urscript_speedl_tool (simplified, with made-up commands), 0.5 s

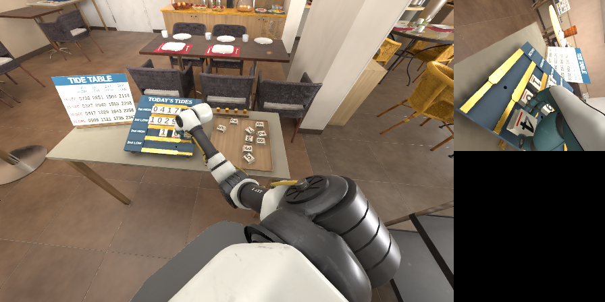R -190 563 567, 4 90 44, -100 0 9, 35, tips 14 19 124, 24 69 125, 6 69 125, -10 43 56, -22 42 51. Base. Head -40 50. Camera 674, 1 78 62, 100 -2 0

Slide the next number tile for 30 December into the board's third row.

speedl(in_tool([0.005, 0.001, 0.034, -0.02, -0.01, 0.01]), a=5)
rq_move(203)
set_thumb([0.002, 0.008, -0.002])
set_index([0.000, -0.002, 0.000])
set_middle([0.001, -0.002, 0.000])
set_ring([0.000, 0.000, 0.000])
set_little([0.000, 0.000, 0.000])
set_base([0.000, 0.000, 0.000])
set_head([0.00, 0.00])
